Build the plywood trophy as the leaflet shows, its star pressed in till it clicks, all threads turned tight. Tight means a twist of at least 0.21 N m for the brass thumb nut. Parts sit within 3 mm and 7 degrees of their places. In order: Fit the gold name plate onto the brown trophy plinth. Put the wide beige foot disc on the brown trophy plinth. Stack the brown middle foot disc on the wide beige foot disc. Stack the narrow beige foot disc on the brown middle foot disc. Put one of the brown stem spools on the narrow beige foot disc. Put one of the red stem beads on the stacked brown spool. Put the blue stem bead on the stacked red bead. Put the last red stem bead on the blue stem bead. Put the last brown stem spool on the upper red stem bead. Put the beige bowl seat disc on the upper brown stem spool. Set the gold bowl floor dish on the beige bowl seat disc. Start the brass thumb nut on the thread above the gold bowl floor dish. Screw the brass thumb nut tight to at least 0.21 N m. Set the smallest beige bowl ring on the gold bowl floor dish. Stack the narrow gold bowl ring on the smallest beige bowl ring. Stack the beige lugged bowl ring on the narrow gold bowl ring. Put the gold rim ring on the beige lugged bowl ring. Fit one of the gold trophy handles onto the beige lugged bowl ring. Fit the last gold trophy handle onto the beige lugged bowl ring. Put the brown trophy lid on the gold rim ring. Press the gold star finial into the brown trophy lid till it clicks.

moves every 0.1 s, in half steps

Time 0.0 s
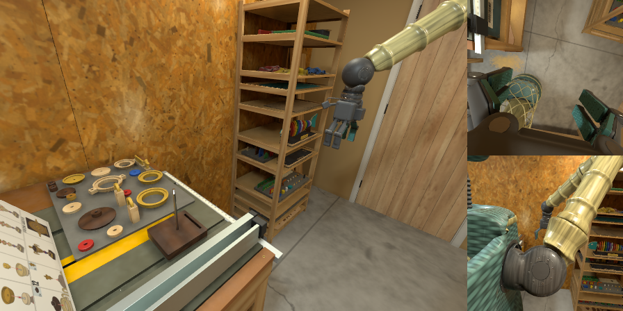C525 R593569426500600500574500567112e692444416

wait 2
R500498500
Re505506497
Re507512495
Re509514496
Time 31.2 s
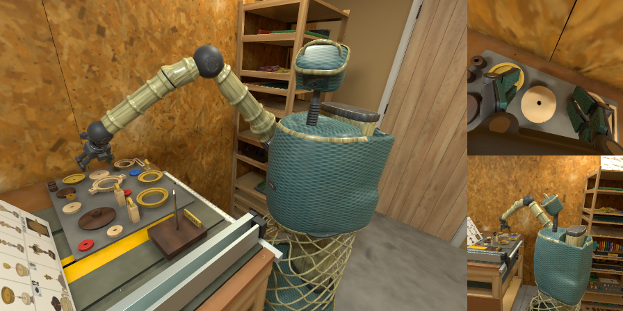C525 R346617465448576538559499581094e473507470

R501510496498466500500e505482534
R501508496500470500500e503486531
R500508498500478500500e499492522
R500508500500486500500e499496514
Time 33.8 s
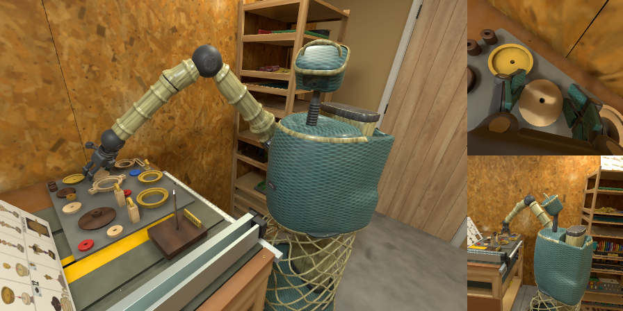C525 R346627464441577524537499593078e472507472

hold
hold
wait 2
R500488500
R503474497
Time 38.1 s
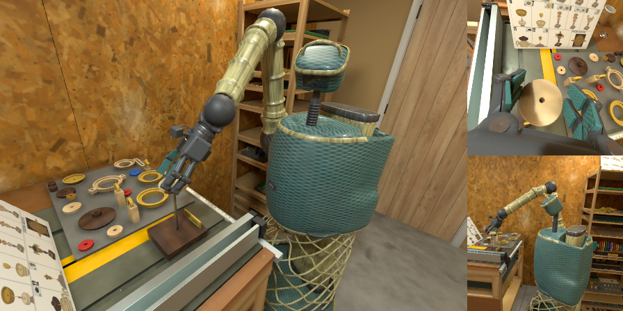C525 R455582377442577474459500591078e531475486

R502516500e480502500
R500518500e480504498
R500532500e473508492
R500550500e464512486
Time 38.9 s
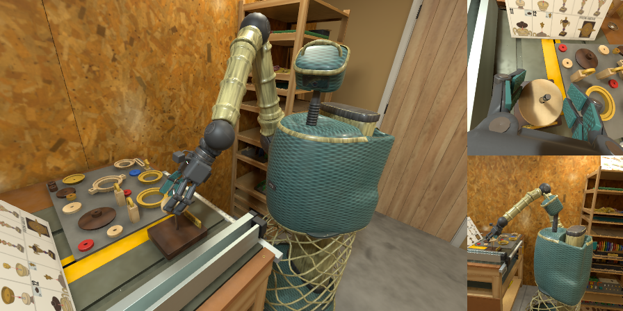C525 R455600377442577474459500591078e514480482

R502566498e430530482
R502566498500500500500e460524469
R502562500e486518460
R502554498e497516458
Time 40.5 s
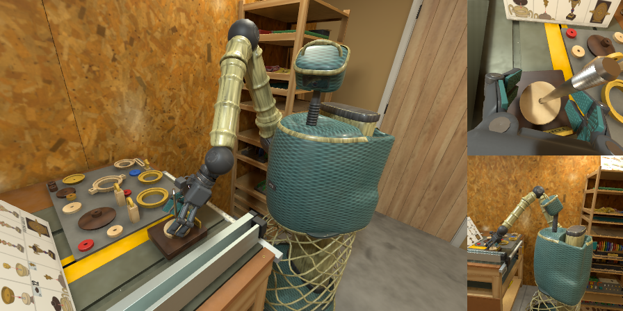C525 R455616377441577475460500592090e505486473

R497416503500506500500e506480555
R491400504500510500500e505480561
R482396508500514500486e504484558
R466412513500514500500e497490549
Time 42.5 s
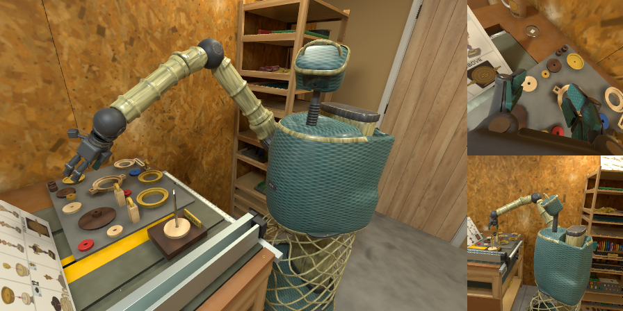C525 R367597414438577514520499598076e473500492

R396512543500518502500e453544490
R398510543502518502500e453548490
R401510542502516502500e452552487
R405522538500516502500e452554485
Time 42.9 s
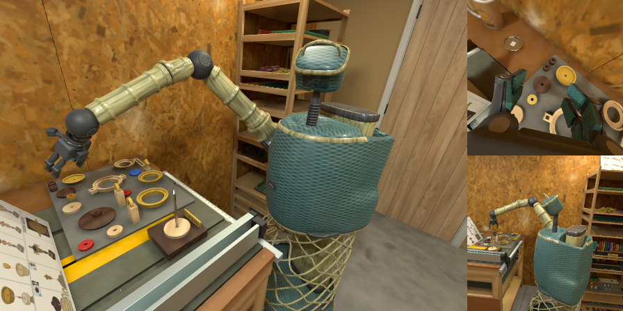C525 R345600424440577522533499594076e462511491

R415536534500516502500e453558481
R439558523502512502500e460554479
R467576511502506502500e470544479
R487564501500502502500e483528484
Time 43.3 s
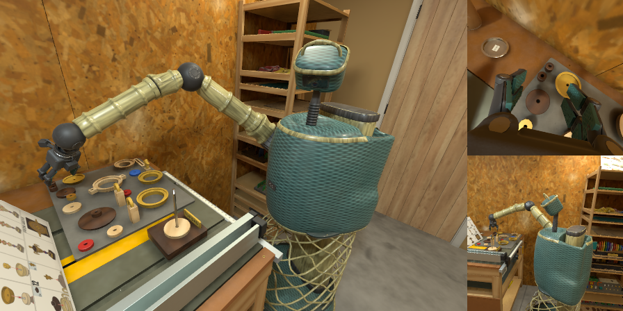C525 R333613429442577527540498591076e453523487

R498540498500502502500e492514490
R502516498e497506495
hold
hold
hold
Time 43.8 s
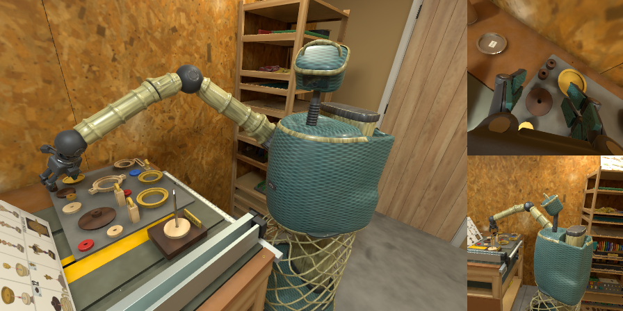C525 R333617429442576527541499591076e451525485

hold
R500512498
R502526498498498500500
R502538498
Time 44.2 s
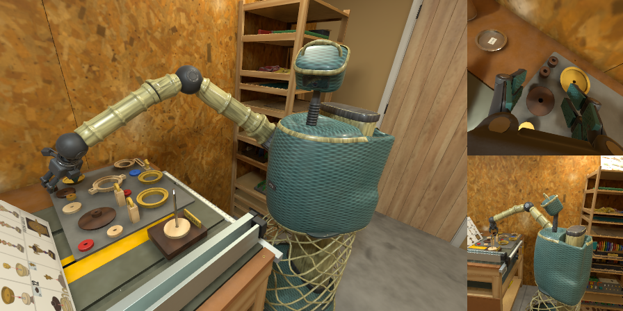C525 R334620428441577526540499592076e451526485

R500540500500500500500
R500532500
R500520498
R502506500
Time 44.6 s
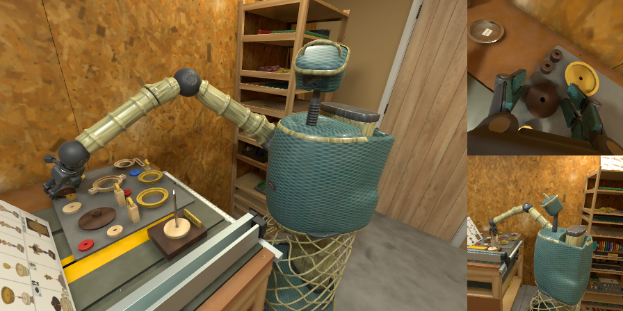C525 R333627428442577527540499591076e450528483

hold
hold
R500500498500500500460
R500500500500500500460
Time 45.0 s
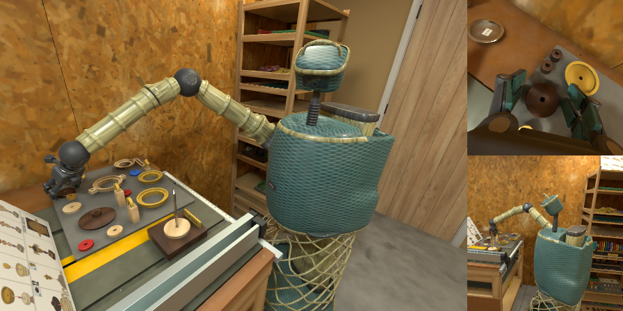C525 R334626428442577526540499591076e450528483

R500500500500500500460
R502498500500500500460
R502500500500500500490
R500498500500500500490
R500500498500500500490
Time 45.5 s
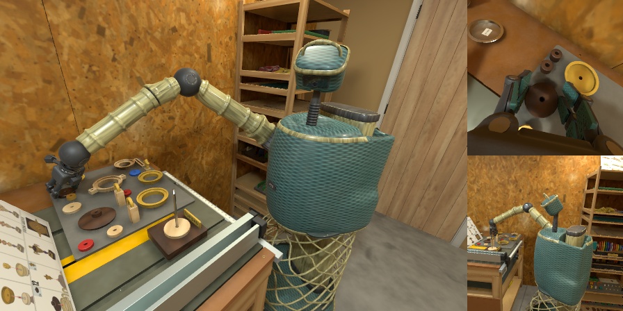C525 R334626429442577526540499591060e450528483

R500500498
hold
hold
hold
R500486500e500496510
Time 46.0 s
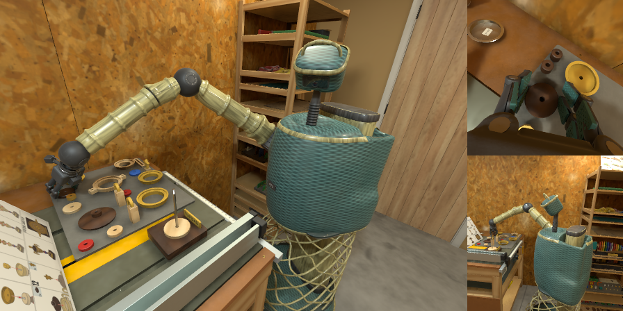C525 R334626428442577526540499591060e450528483

R500468500e503490513
R504440501500498500500e513476517
R509418498500494500500e520466521
R516402493500490500500e526456528
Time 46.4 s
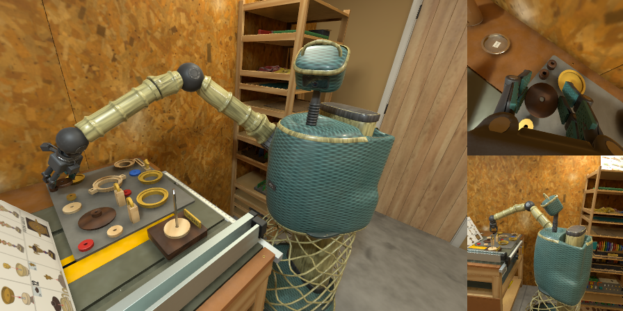C525 R335612428441577525538499593060e452524487

R527400488500486500500e531450534
R552420479500484500500
R574446469500482500500
R590466463500482500500
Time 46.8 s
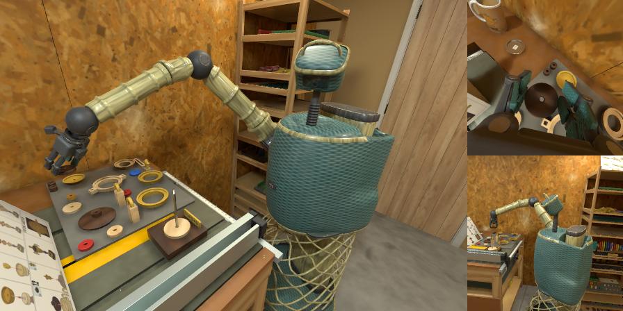C525 R347597423438576517525500597060e461511493

R597474458500482498500e547448519
R599478458500482498500e545454520
R599480458498480498500e547458519
R601482459498480498500e548460517
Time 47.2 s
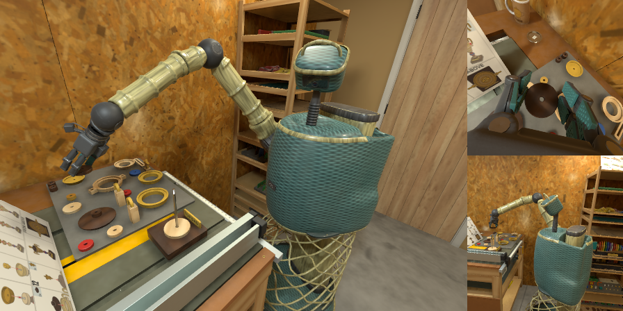C525 R366593415436577508513500599060e472500496

R602480457500482500500e544462514
R602480457500482500500e544464514
R602480457500480498500e542468513
R601480459500480498500e542472513
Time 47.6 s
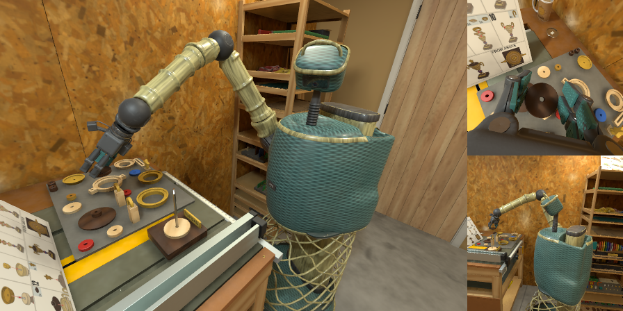C525 R391587404435576498496500600060e482492499

R599480458500480498500e541474511
R600480457498482498500e539476511
R600480457498482498500e537476510
R601480459500480498500e537478508
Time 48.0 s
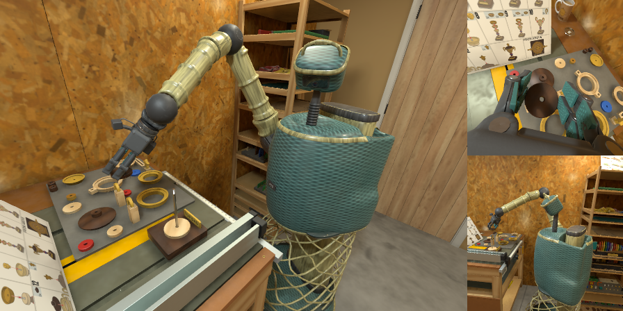C525 R413583395437577489482500598060e492486501

R601480459500480500500e535480508
R602480457500480500500e531484507
R600480457500480498500
R600480457498482498500
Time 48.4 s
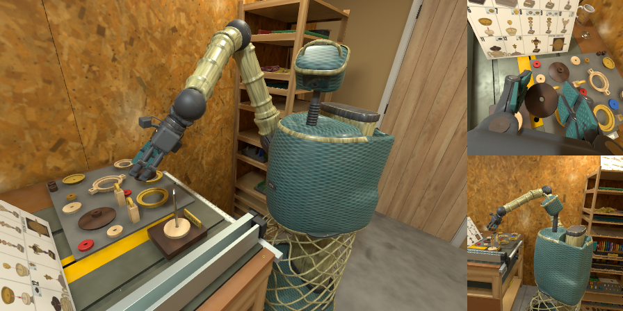C525 R432579388439577481470500595060e500482502

R600482457498482498500e522490501
R595488460500486498500e490504506
R579498466500492498500e488506497
R550512476e497502487
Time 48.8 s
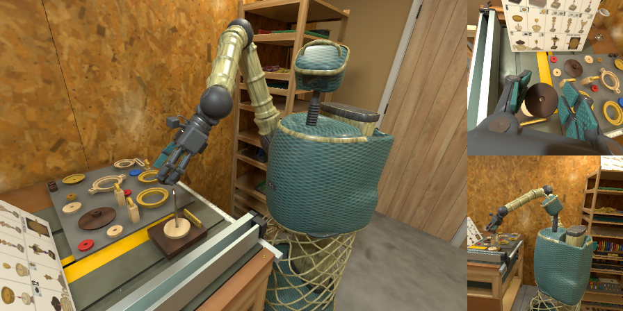C525 R454577379441577474460500592060e503481502

R528520486500498500500
R509516496500498500500
hold
hold
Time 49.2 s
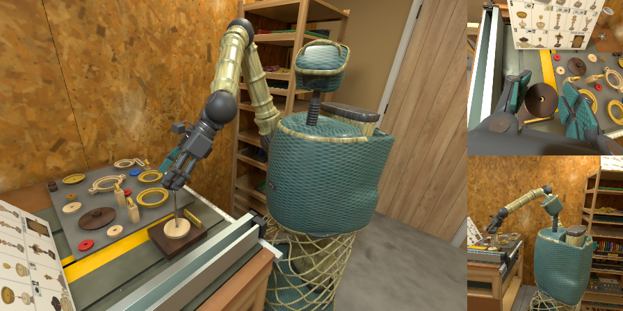C525 R456579378442577474459500591060e503481500

hold
hold
hold
R498508500
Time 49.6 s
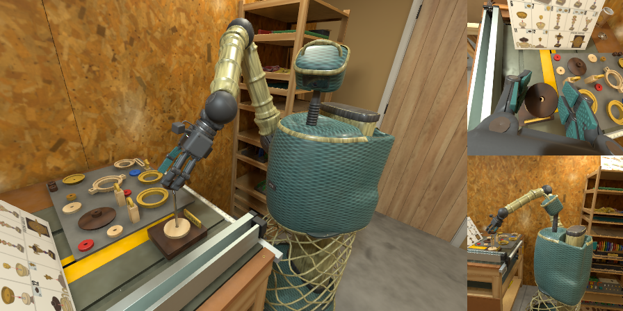C525 R456579378442577474459500591060e503481500

R498516498
R498518498
R500516500
R502520500
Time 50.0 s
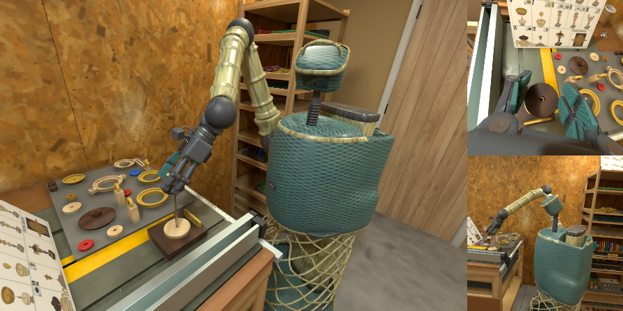C525 R455583378442577474459500591060e503481498

R502526500
R500542498e495506478
R500558500e490508469
R500570500e494510462
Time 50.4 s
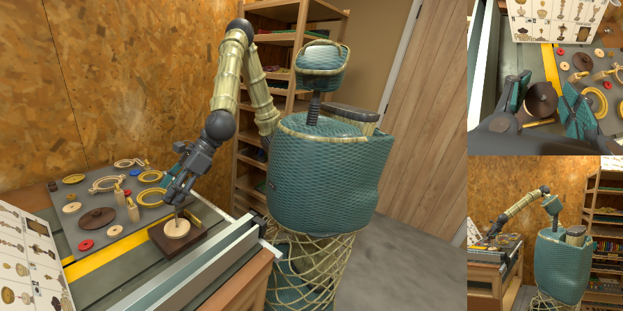C525 R455594378442577474459500591059e502482493

R500570500e497510458
R502570500e495512456
R500568500e496512454
R500566500e495514456
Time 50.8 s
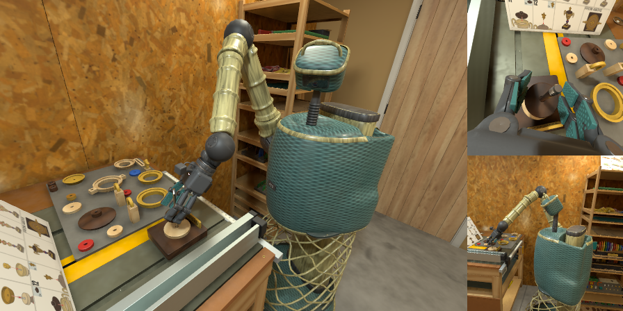C525 R455609377442577474459500591059e501484483

R502560500e493514459
R502542500
R500524500
R502510500
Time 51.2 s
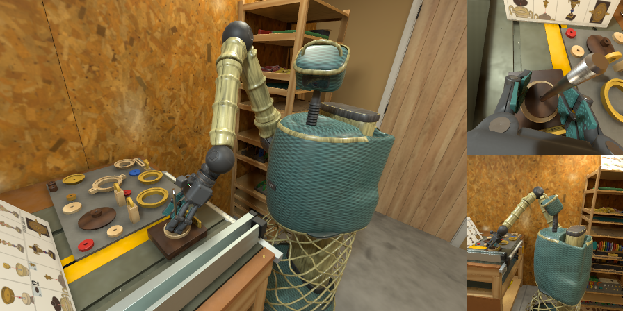C525 R455617377442577474459500591059e500487477

R502502500502500500512
R500500500
R500500500500500500500
hold
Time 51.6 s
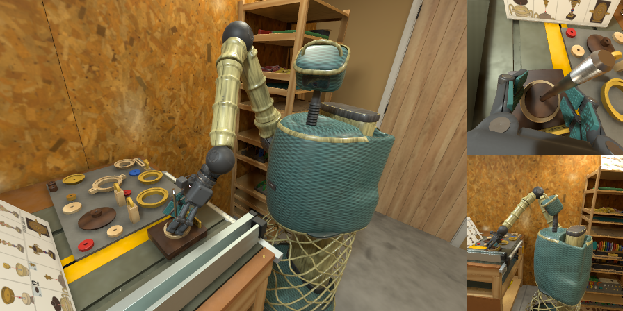C525 R456617378442577474459500591072e500487476

hold
hold
R500486500
R500468500
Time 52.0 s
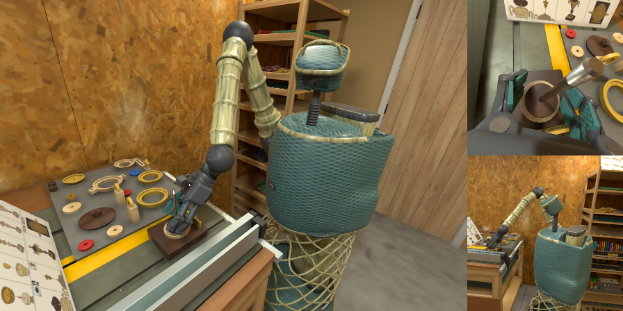C525 R455615377442577474459500591072e501487477

R500442500e505486540
R498418500e504484556
R496402501e504484566
R494396501500500500487e502486566
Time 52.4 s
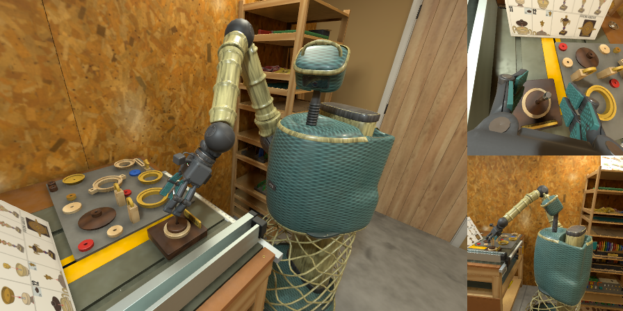C525 R455597378442577474459500591072e502483488

R490410500500498500500e494492556
R482432498500494498500
R468466497500492498500
R451496499500490498500
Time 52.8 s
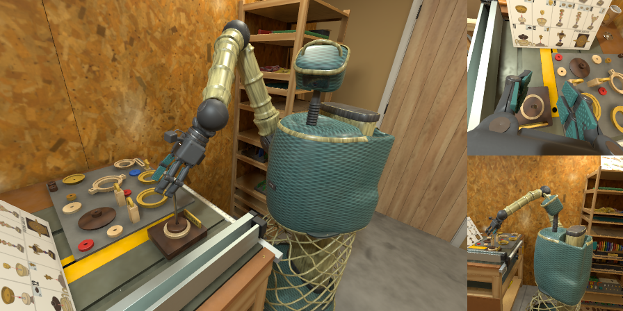C525 R450585378444578472455500589059e499483498

R429510499502484498500e433534524
R408516498503480497500e413546532
R396518499501478494500e407556533
R394518499503478497500e407562533
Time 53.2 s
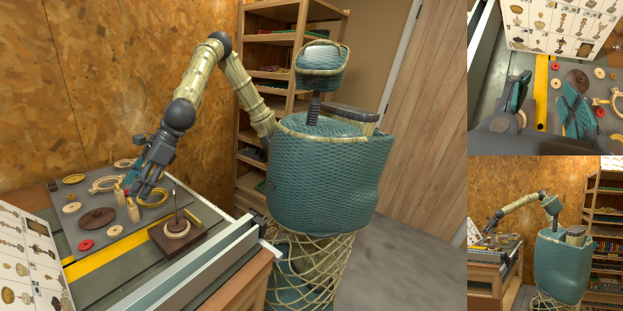C525 R429589377451580466442500582059e481492505

R400518498503478497500
R404518497503478497500
R422516499500484498500
R447522499500488498500e452546514
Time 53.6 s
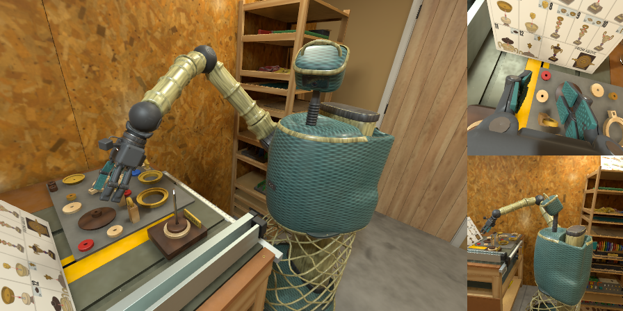C525 R410593377459582461431500573059e465506510

R472546498502486498500e456546507
R482574498502482498500e457546501
R488588499502482498500e460544497
R496586499502484498500e466542495
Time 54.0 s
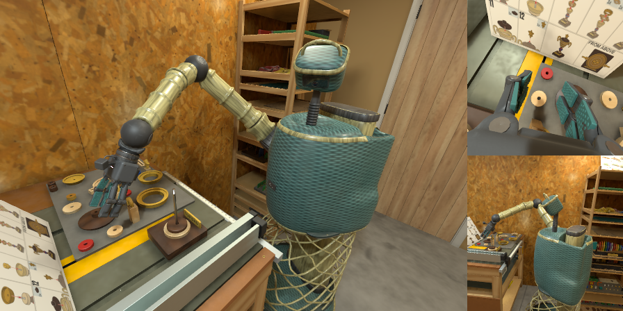C525 R407609377465584458423500563059e455516510

R502564500e477530493
R502540500
R502516498500498500500
hold
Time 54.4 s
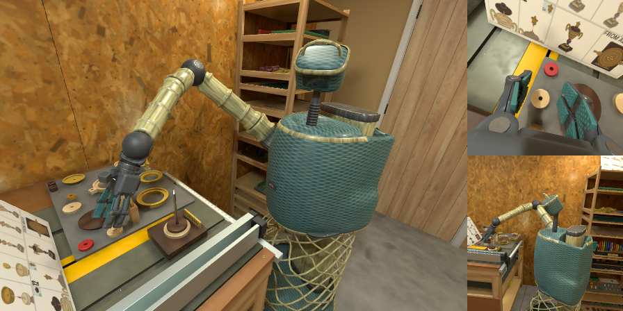C525 R407617377467584457421500561059e452520509

hold
hold
R500510500500502500500
R500524502
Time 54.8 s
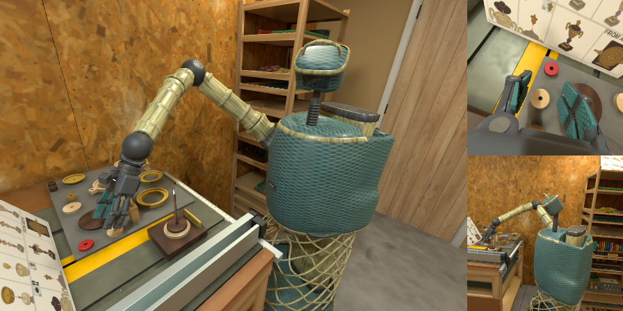C525 R407618377467584458421500561059e451520509

R500536502
R502538500
R502530500
R500520500e495508495
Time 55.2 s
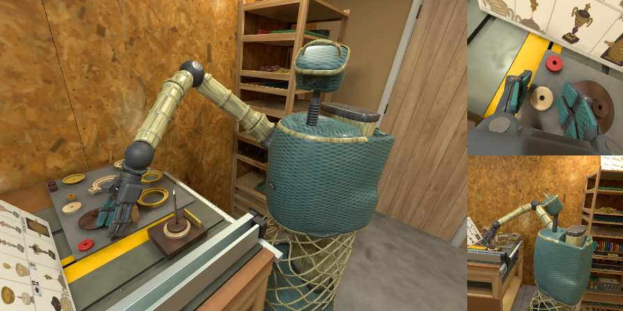C525 R407625377467584458421500561059e451521506

Re496506499
hold
hold
R500498498500500500460
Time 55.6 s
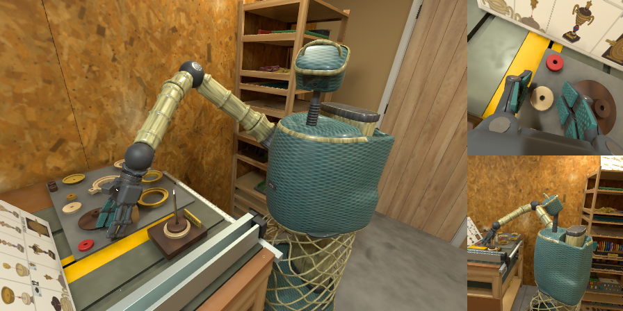C525 R407626377467584458421500561058e450522506

R500500500500500500460
R500500500500500500460
R500500500500500500490
R500500498500500500490
R500500500500500500490
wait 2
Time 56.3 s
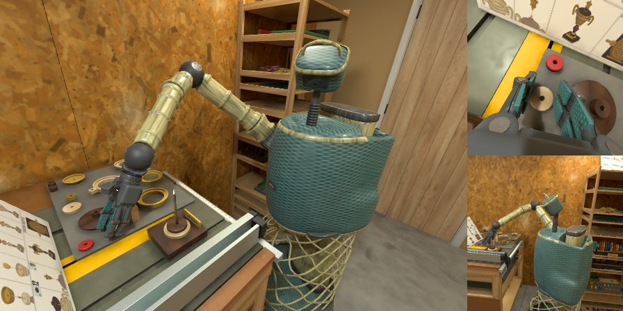C525 R407626377467584457421500561043e450522506

hold
hold
R502486498
R502468498
R506440499e510484521
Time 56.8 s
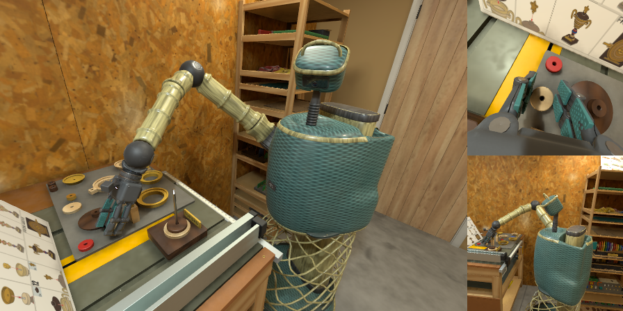C525 R407623377467584457421500561043e451521507

R514418501e514478528
R529404500e525470528
R543402499500498500500e531464525
R562406497e536458522
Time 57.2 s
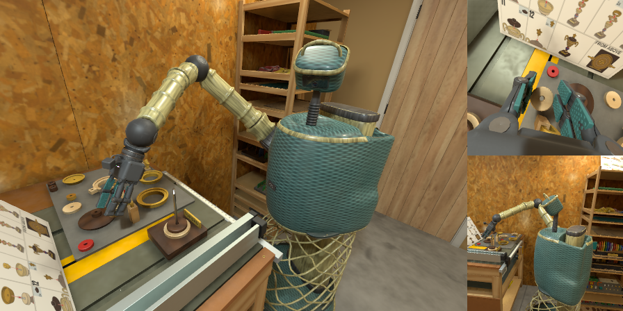C525 R413603377467584457421500561043e456514513

R574416498500498500500e539456519
R584430498e542458515
R593438498500498500500
R598448499
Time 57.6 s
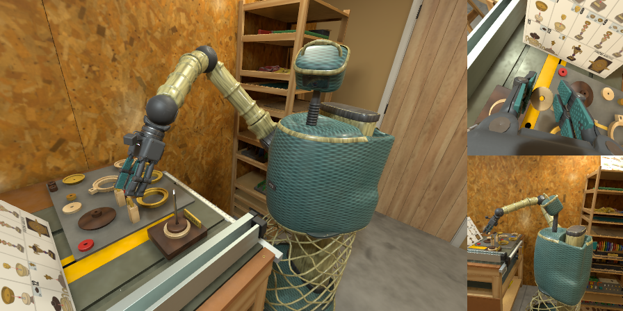C525 R430587377467584456420500560043e466504516

R601452498500498498500e545462508
R595460498e538468504
R584472498500498498500e534472501
R562490497e525480497
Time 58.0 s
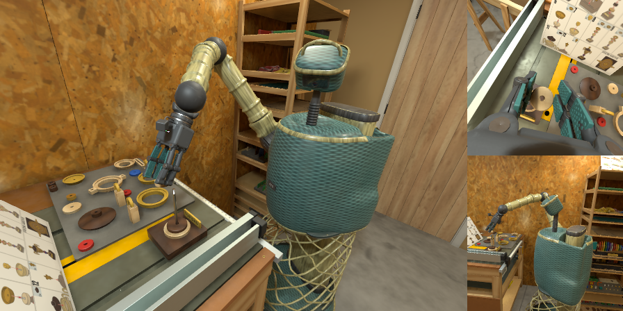C525 R451578377468584456420500560043e476496517

R537504498e513490495
R515510499e503498497
hold
hold
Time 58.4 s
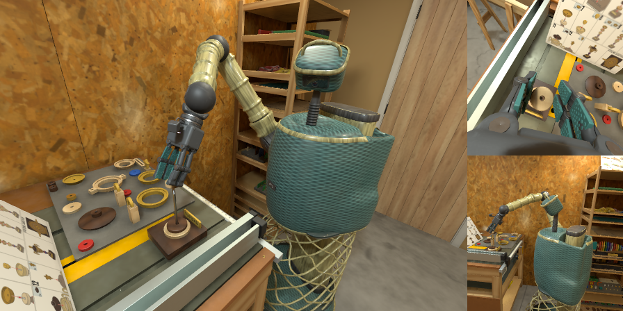C525 R456579376468584456419500559043e478495517

hold
R500508500502500502500
R498514500
R500516498
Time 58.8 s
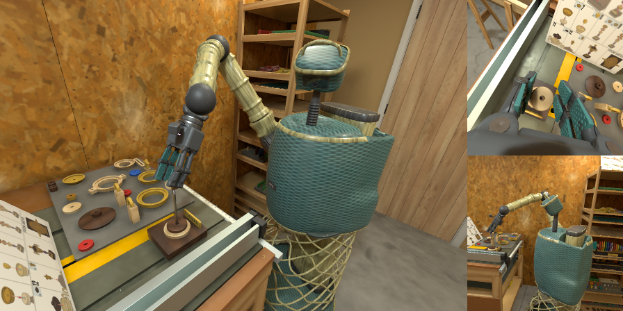C525 R456580376467584457419499559043e478495516

R500518498
R500518500
R500520500
R500534500e492506490
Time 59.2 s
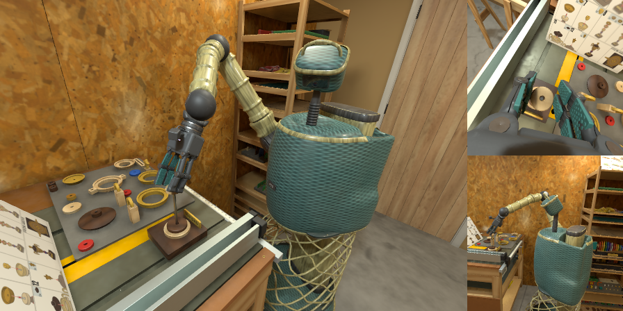C525 R456584376467584457419499559043e478494514

R500550500e489508483
R500564500e491506475
R502568498
R500568500
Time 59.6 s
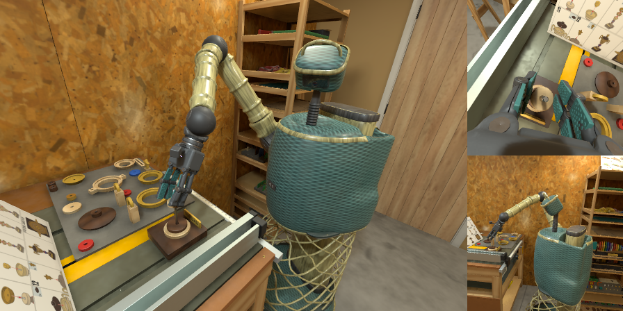C525 R456597376467584457419499559043e476496509

R502566500e494506470
R500562500e492510470
R500556500
R502540500
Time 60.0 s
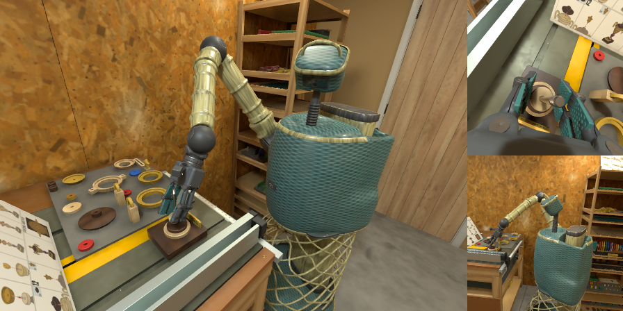C525 R456611376468584457419499559043e475497502

R502522500500498500500
R500508500
R500502500500500500512
hold
